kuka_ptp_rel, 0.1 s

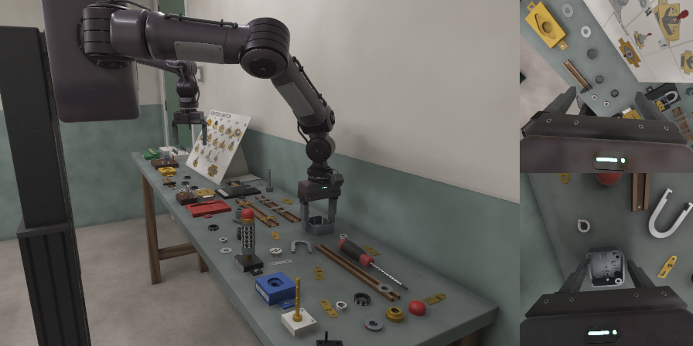R joints 86 31 -125 67 -54 10 41, 555 -264 26, 0 0 -100, -100 2 0, 78. L joints 121 78 -134 118 -75 -1 -3, 380 364 171, 0 0 -100, 77 -64 1, 110. Torso joints 848. Base. Camera 0 -1018 411, 43 87 -26, 89 -45 -1

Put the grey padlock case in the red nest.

R: PTP_REL {A1 0.03, A2 0.02, A3 0.00, A4 0.06, A5 -0.05, A6 -0.01, A7 0.03}
R: GRIP(41.0)
